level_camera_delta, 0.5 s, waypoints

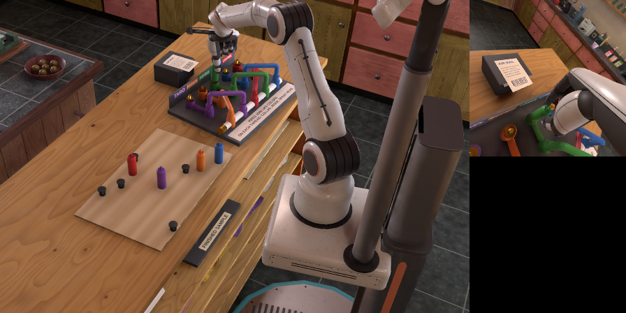R -19 1116 1794, 0 100 1, -3 -1 100, 8, tips 13 46 176, 23 87 178, 9 63 98, -14 59 88, -31 58 79. Base. Camera 1234, 3 65 76, 100 -5 0

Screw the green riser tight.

R498500499500500500508t507495500i499505500m500500500r500500500l501500499 B500500500
